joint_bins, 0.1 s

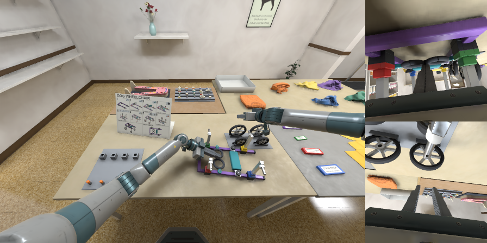R joints 93 61 -117 103 -146 34 -104, 750 -396 184, 75 9 -65, -7 100 6, 36. L joints 34 5 -51 78 -100 59 -61, 540 -219 44, -11 -88 -47, 99 -13 0, 0. Torso joints 805. Base. Head 0 43. Camera 137 -3 710, 73 0 -68, 0 -100 0

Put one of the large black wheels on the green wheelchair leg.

132 125 128 123 152 133 130 71 128 128 128 128 128 128 128 10 128 128 128 128 128 128
